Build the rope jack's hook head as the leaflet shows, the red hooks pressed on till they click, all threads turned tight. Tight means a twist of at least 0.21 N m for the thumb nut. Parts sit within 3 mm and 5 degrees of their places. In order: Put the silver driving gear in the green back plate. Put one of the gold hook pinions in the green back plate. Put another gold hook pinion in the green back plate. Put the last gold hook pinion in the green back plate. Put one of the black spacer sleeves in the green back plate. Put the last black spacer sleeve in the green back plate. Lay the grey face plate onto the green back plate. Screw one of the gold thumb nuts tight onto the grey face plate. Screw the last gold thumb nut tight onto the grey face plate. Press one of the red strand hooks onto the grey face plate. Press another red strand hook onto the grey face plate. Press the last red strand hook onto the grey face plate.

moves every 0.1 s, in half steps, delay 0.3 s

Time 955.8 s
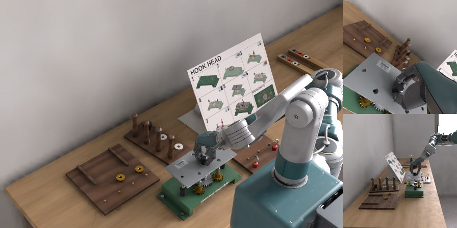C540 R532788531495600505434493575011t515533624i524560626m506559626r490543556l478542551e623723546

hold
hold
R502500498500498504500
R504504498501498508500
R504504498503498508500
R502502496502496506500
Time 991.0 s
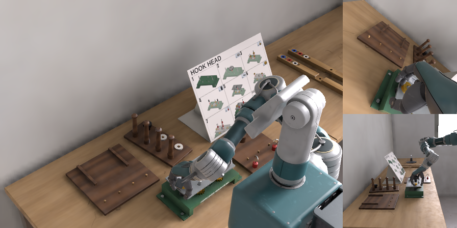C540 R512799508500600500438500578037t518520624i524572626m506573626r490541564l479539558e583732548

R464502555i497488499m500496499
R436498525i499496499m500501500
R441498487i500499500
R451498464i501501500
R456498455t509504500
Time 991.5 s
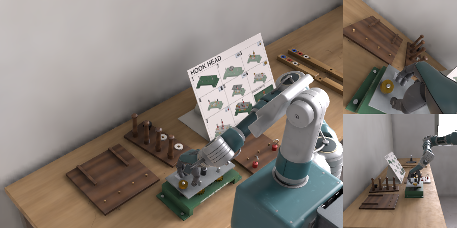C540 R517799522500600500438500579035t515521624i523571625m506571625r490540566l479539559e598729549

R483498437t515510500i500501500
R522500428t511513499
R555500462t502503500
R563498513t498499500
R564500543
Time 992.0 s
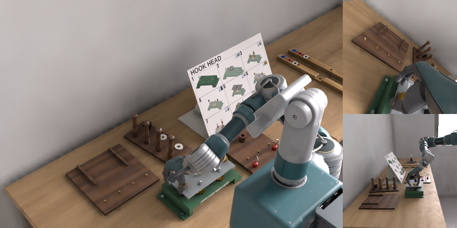C540 R508799511500600500438500578036t516521624i524572625m506572625r490540566l479539559e583731548

R563504555t498499500m496491498e587478507
R521504559i498494499m497485497
R464500555i497488499m500495499
R436498525i499496499m501500500
R441500485i500499500
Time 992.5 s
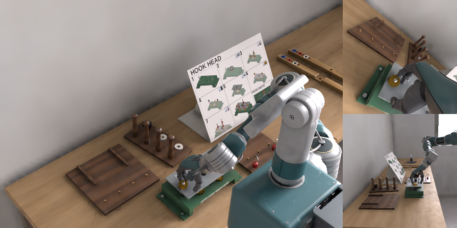C540 R521799516500600500438500578039t516521624i525578626m506573625r490540566l479539559e596730549

R451500464i500501500
R456498455t509503501
R485498437t515510501
R522500428t512513500
R553500462t502504500
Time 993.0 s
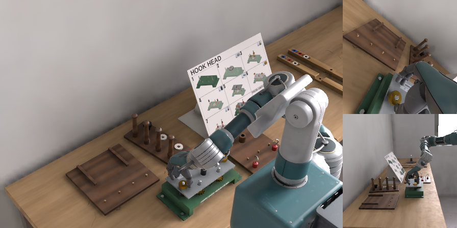C540 R510799518501600500438501578045t504511623i523571625m507572625r490540566l479539559e589729549

R563500513t498500500
R564500543t497498500
R563504555t498498500
R521504559i498495500m497486498
R466502555i498489499m498496499
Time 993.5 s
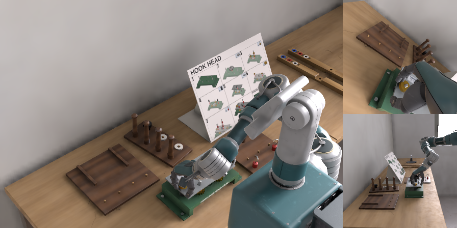C540 R514799509498600500437499578037t517523624i523572625m511579626r490540566l479539559e586732548

R436498525m499500500e460488501
R441500485i500499500
R451500464i500501501
R456498455t509504500i500501500
R485498437t515510501
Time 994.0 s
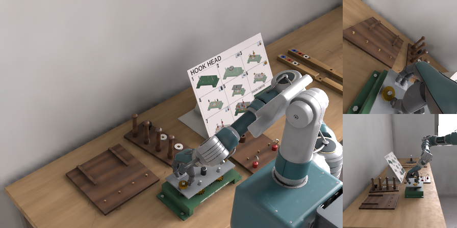C540 R513799522500600500438500579036t511520624i523571625m506572625r490540566l479539559e595728549

R524500428t511513500
R555500464t502503500
R561498513t498500500
R564500543t497498500
R562504553m497491498
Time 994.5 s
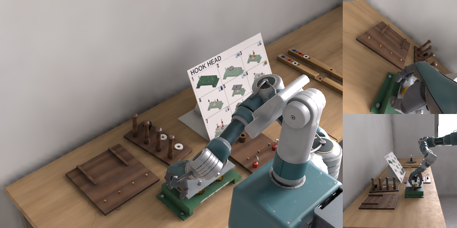C540 R511799508500600500438500578034t518523625i523572625m506572625r490540566l479539559e581731547

R521504559t499499500m498486498
R466500557i497488499m500496499
R436498525i499496500m500500501
R441500485i500500501m500502500
R451500464i501501500e437502495
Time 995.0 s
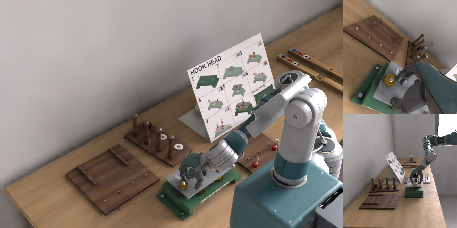C540 R521799518499600500438500579037t516521625i524575625m506572625r490540566l479539559e598729549

R456498455t509503501
R483498437t515510501
R522500428t512514499
R555500462t503504499
R563498511t498499500
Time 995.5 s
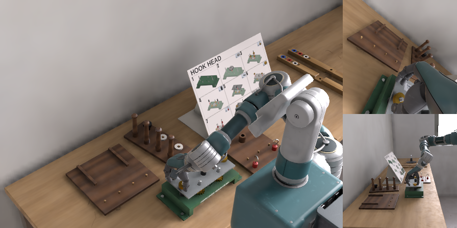C540 R507799515500600500438500578042t512515625i524572625m506573625r490540566l479539559e585728548

R563500541
R562504553m496490498
R521504559m497485498
R466502557i496488499m499495499
R436500525i499496500m500500501
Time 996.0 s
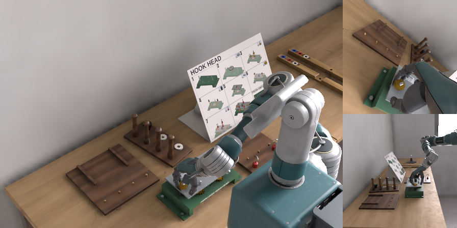C540 R518799513499600500437499578044t516522624i527582626m507580626r490540566l479539559e590729549

R441500485i500500501
R451500464
R456498455t509503500i500501500
R485498437t515510500e451510492
R522500428t511513499e471510494
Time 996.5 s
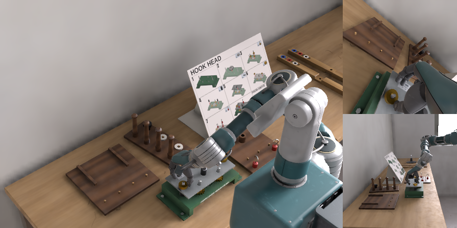C540 R512800521501600500438500579038t507518624i523571625m506571626r490540566l479539559e591728549

R553500462t502504500
R561498511t498500501
R564500543m500500499
R564504551t498499500m496492497
R518504529m497486496
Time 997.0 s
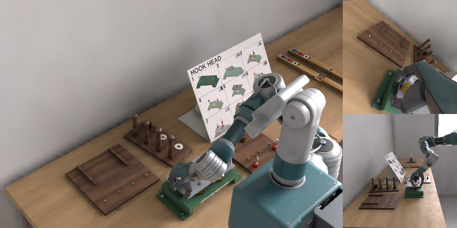C540 R513799508499600500437499578035t518523624i523572625m508575627r490540566l479539559e582730548

R460500503i497488499m499495499
R445500492i499491499m500500501
R469500492i500494499
Ri500499500
Ri500502500
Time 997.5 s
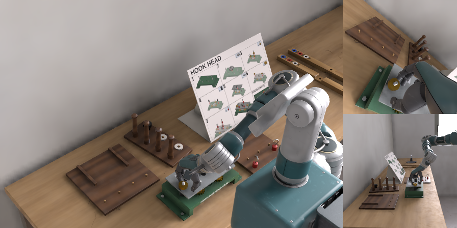C540 R518800516499600500438500579035t515522624i523574626m506571624r490540566l479539559e592728549

Ri500503500
hold
R498500498
R498500498
hold
